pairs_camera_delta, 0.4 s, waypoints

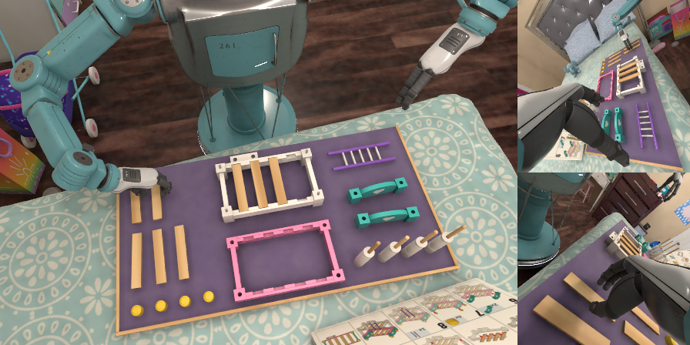R -278 50 912, 3 45 89, 98 -19 6, 34, tips 15 22 124, 24 71 125, 6 71 126. L 344 -183 736, 4 45 89, 73 -62 28, 96, tips 15 12 123, 24 -105 124, 6 -106 125. Base. Camera 876, -3 -45 -89

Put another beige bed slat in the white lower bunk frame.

R: position x=+1 y=+11 z=+19 rotation rx=-0.1 ry=-0.1 rz=+0.1 grip=-14 thumb thumb_x=+0 thumb_y=+7 thumb_z=+0 index index_x=+0 index_y=-6 index_z=+0 middle middle_x=+0 middle_y=-7 middle_z=+0 | L: position x=+0 y=+0 z=+0 rotation rx=+0.5 ry=-0.4 rz=+0.0 index index_x=-1 index_y=+0 index_z=+0 middle middle_x=+0 middle_y=+0 middle_z=+0 | base forward=+0 left=-1 turn_left=+0.0
